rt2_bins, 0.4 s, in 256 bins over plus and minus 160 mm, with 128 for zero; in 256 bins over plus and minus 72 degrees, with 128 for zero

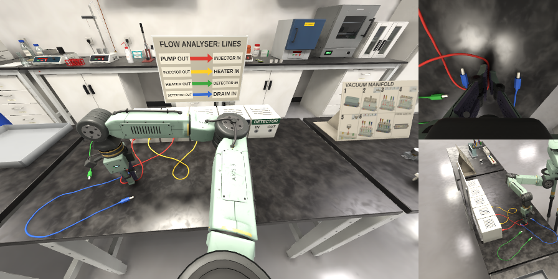R 476 385 820, 0 -1 -100, -80 -60 1, 3. Base. Head 14 39. Camera 239 20 1272, 75 18 -63, 24 -97 0

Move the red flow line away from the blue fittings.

0 139 106 159 128 128 128 255 128 128 128 128 128
